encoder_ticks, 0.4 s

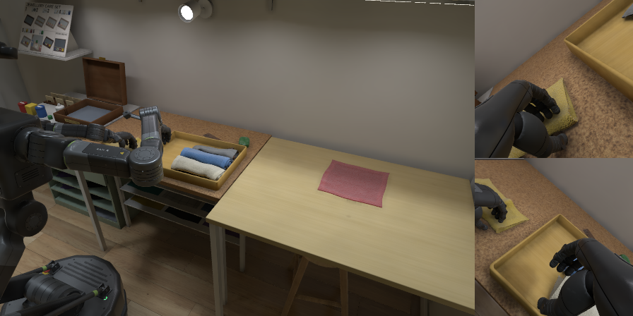R joints 71 79 -61 119 80 -58 27, 459 -303 891, -4 15 -99, 96 27 0, 50, tips 15 14 125, 21 79 125, 4 80 125, -12 80 122, -27 82 109. L joints 66 8 -81 95 10 -83 81, 530 -82 771, 24 -7 -97, -97 5 -24, 32, tips 15 -23 125, 21 -69 125, 4 -70 125, -12 -70 121, -28 -72 110. Torso joints 207. Base. Camera -507 -1132 1602, 77 35 -54, 41 -91 -1
2860,2952,1354,3398,2958,1388,2358,50,15,14,125,21,79,125,4,80,125,-12,80,122,-27,82,109,2802,2143,1121,3131,2161,1102,2971,32,15,-23,125,21,-69,125,4,-70,125,-12,-70,121,-28,-72,110,207,0,0,2048

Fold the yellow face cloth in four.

2860,2952,1354,3397,2958,1388,2358,50,15,15,125,21,79,125,4,79,125,-12,80,122,-27,82,109,2794,2146,1102,3127,2105,1118,2990,17,15,-31,124,21,-62,125,4,-64,125,-12,-64,121,-28,-64,110,207,0,0,2048
